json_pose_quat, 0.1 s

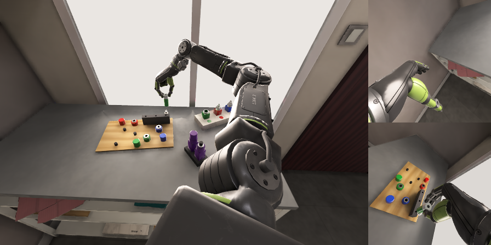R 428 -592 204, -1 0 -100, 90 43 -1, 15, tips 15 31 124, 24 61 126, 6 61 126, -10 41 60, -22 40 54. L 579 110 232, 0 0 -100, -100 0 0, 96, tips 15 12 123, 21 -106 124, 4 -106 125, -13 -107 122, -28 -104 102. Base. Head -63 41. Camera 61 -78 574, 35 -67 -66, -89 -46 0
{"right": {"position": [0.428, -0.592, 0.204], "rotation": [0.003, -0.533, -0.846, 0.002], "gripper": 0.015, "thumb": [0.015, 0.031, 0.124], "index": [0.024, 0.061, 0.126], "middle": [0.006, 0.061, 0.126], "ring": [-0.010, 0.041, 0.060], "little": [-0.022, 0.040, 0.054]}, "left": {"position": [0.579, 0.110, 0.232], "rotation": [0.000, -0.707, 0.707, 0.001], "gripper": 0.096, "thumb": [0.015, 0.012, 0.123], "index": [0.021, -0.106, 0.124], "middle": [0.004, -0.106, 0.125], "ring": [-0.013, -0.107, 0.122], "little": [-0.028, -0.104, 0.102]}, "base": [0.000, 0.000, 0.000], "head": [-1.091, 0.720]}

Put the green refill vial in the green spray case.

{"right": {"position": [0.382, -0.625, 0.193], "rotation": [0.010, -0.615, -0.788, 0.003], "gripper": 0.001, "thumb": [0.015, 0.037, 0.123], "index": [0.024, 0.058, 0.125], "middle": [0.006, 0.058, 0.125], "ring": [-0.010, 0.041, 0.059]}, "left": {"position": [0.580, 0.111, 0.232]}, "head": [-1.090, 0.719]}
